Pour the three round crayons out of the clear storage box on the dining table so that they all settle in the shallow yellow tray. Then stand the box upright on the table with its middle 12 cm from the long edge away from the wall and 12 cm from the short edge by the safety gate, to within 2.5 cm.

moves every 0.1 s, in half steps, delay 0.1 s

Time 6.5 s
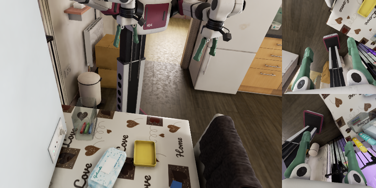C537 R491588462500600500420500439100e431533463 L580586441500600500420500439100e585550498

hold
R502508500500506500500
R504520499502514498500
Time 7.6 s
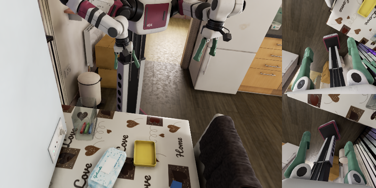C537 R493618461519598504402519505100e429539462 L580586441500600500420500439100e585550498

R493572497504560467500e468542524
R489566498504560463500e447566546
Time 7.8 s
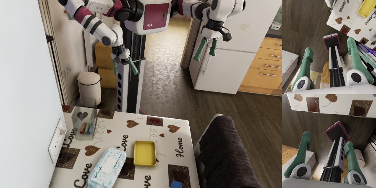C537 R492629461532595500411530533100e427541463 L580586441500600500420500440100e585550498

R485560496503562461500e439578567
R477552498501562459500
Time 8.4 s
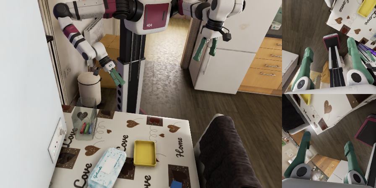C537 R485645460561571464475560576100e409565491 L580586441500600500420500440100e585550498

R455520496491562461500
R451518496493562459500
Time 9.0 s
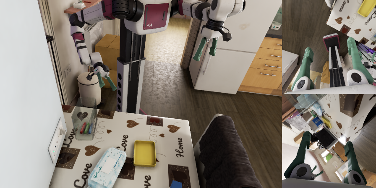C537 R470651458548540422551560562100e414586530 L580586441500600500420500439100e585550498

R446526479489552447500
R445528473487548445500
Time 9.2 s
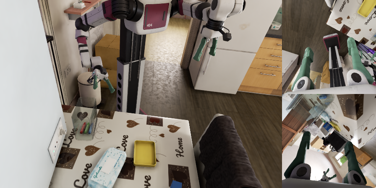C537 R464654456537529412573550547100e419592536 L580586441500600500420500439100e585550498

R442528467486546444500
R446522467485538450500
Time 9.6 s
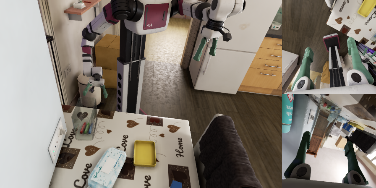C537 R451660449511506401598514512100e429606535 L580586441500600500420500439100e585550498

R479506485492514479500
R488502492496508489500
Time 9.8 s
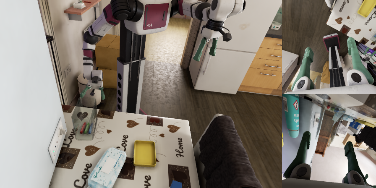C537 R448661447505502400600503505100e431610532 L580586441500600500420500439100e585550498

R495500495
R498500498500502500500
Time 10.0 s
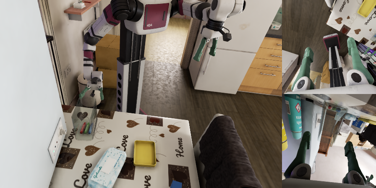C537 R447662447503500400600500503100e432611531 L580586441500600500420500439100e585550498

hold
hold
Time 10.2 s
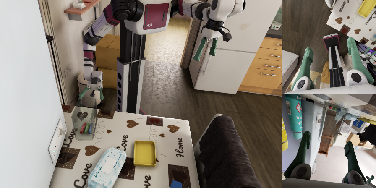C537 R446662446502500400600500502100e432611531 L580586441500600500420500439100e585550498

R500502490
R502504477
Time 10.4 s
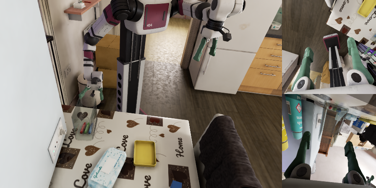C537 R446662446502500400600500502100e433611531 L580586441500600500420500439100e585550498

R503508459
R503510445
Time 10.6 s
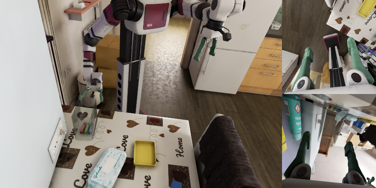C537 R447662443502500400600500502100e433612529 L580586441500600500420500440100e585550498

R503512437
R503512437
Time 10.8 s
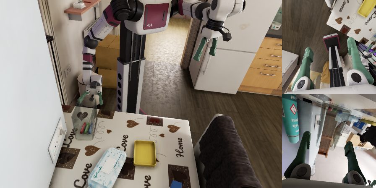C537 R447663436502500400600500502100e433614524 L580586441500600500420500440100e585550498

R503510445
R501508457
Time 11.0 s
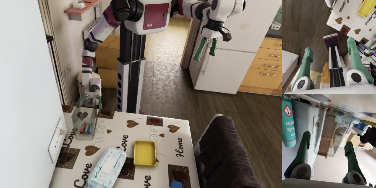C537 R447665429502500400600500502100e434616518 L580586441500600500420500439100e585550498

R501506471
R501504484500500500500
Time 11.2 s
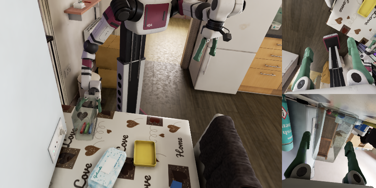C537 R447666425502500400600500502100e435617514 L580586441500600500420500439100e585550498

R501500492
hold
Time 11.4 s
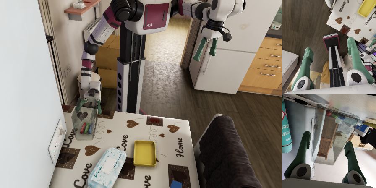C537 R447666424502500400600500502100e436617512 L580586441500600500420500439100e585550498

R500500500
hold
R500500500
hold
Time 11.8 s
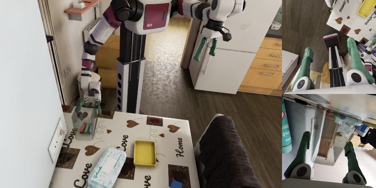C537 R447666423502500400600500502100e436617512 L580586441500600500420500439100e585550498

R500500500500500500486
hold
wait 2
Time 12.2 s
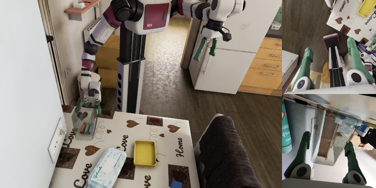C537 R447666423502500400600500502099e436617512 L580586441500600500420500439100e585550498

hold
hold
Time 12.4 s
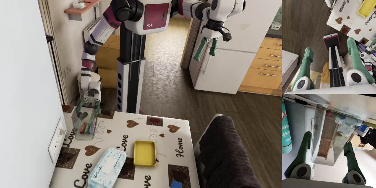C537 R447666423502500400600500502095e436617512 L580586441500600500420500439100e585550498

hold
hold
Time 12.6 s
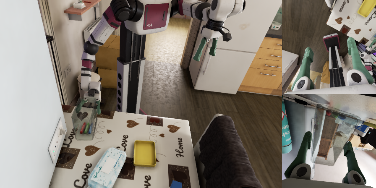C537 R447666423502500400600500502094e436617512 L580586441500600500420500439100e585550498

hold
hold
R502488500
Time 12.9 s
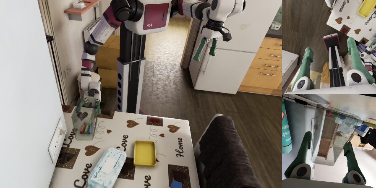C537 R447666423502500400600500502094e436617512 L580586441500600500420500439100e585550498

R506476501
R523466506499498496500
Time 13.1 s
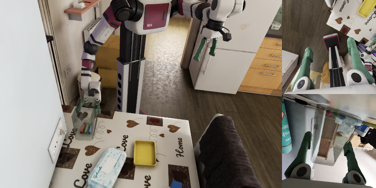C537 R447665423502500400600500502094e435617512 L580586441500600500420500439100e585550498

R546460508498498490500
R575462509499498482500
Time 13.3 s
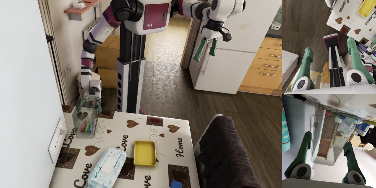C537 R449662424502501400600499502094e434616514 L580586441500600500420500439100e585550498

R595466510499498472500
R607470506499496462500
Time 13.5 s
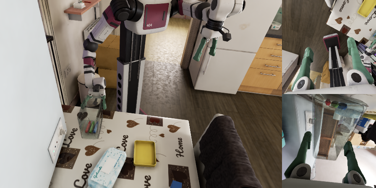C537 R457658425503500400600492503095e435616518 L580586441500600500420500439100e585550498

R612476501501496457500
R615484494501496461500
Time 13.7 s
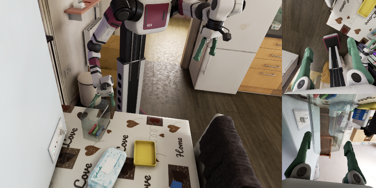C537 R465655425503500400598483503095e440620521 L580586441500600500420500439100e585550498

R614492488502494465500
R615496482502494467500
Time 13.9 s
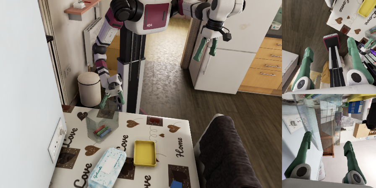C537 R481652425504500400593464504095e448624522 L580586441500600500420500439100e585550498

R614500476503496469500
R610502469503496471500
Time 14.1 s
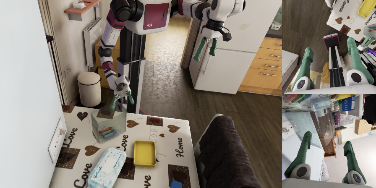C537 R494652423506500400588452505095e457628521 L580586441500600500420500439100e585550498

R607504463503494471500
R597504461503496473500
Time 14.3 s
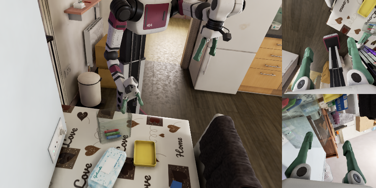C537 R506652420507500400582443506086e467631518 L580586441500600500420500439100e585550498

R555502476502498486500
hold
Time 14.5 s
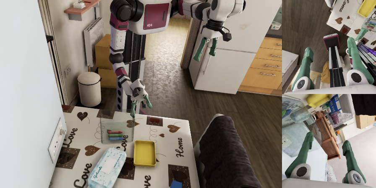C537 R517653415508500400575434506086e475632512 L580586441500600500420500439100e585550498

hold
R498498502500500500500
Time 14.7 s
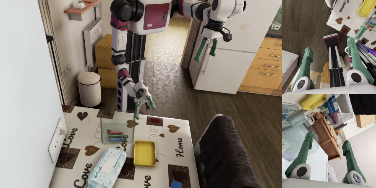C537 R519653414508500400574433506086e476632511 L580587441500600500420500439100e585550498

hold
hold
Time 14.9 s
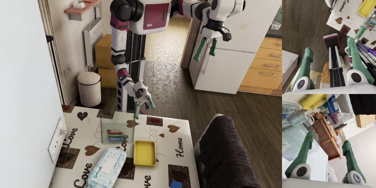C537 R519652415508500400574433506086e476632511 L580586441500600500420500440100e585550498

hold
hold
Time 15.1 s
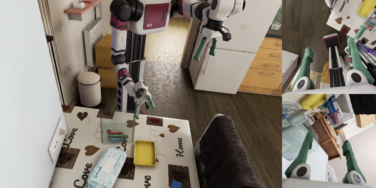C537 R519652415508500400574433506086e476632511 L580586441500600500420500440100e585550498

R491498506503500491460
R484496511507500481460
